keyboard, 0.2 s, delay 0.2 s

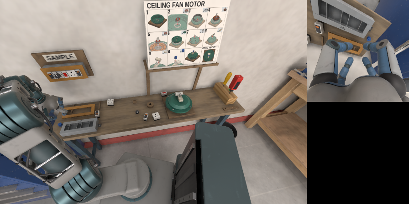R -548 543 419, -16 95 27, -97 -21 15, 47, tips 0 -33 157, 33 0 157, 0 33 157, -33 0 157. Base. Head -78 48. Camera 702, 0 74 67, 100 0 0

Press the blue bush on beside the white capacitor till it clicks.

> a17 f28 w1 q2
